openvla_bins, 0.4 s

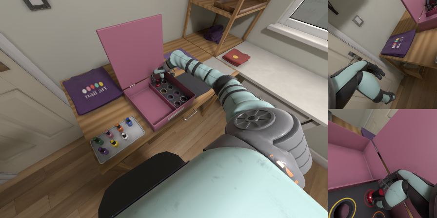R -42 -187 730, -9 57 82, -96 -28 9, 29, tips 12 18 105, 18 60 105, 3 60 105. L -531 112 303, -6 54 84, 28 82 -50, 46, tips 13 -9 105, 17 -69 106, 4 -68 106. Base. Head -32 52. Camera 590, 6 -53 -84

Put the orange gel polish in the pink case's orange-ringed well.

127 112 91 128 128 128 92 128 128 128 128 128 128 128 128 128 128 128 128 128 128 128 145 128 128 128 128 128 128 128 128 128 128 128 128 128 128
